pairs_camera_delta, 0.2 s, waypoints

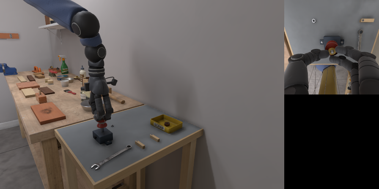R -174 96 729, -1 96 29, 58 24 -78, 6, tips 0 -18 159, 15 19 161, -15 4 158. Base. Camera 405, 1 -96 -29

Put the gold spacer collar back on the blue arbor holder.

position x=+1 y=+0 z=+0 grip=+6 thumb thumb_x=+0 thumb_y=-4 thumb_z=+0 index index_x=+0 index_y=+4 index_z=+0 middle middle_x=+0 middle_y=+4 middle_z=+0 | base forward=+0 left=+0 turn_left=+0.0
